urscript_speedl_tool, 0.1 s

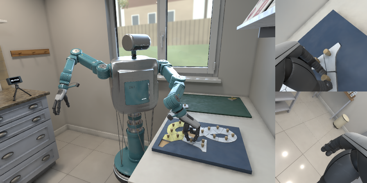R -524 405 1017, -1 100 5, -23 5 -97, 96, tips 15 -12 123, 21 106 124, 4 106 125. L 259 487 736, 0 100 0, -96 0 29, 5, tips 15 -32 125, 16 -60 126, 7 -44 65. Base. Camera 527, -1 28 96, 100 4 0

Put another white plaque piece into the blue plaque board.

speedl(in_tool([0.000, 0.000, 0.000, 0.00, 0.00, 0.00]), a=5) # right
rq_move(0) # right
set_thumb([0.000, 0.000, 0.000]) # right
set_index([0.000, 0.000, 0.000]) # right
set_middle([0.000, 0.000, 0.000]) # right
speedl(in_tool([0.000, 0.000, -0.030, 0.00, 0.00, 0.00]), a=5) # left
rq_move(225) # left
set_thumb([-0.001, 0.040, 0.001]) # left
set_index([0.001, -0.043, -0.001]) # left
set_middle([0.001, -0.001, 0.012]) # left
set_base([0.000, 0.000, 0.00])
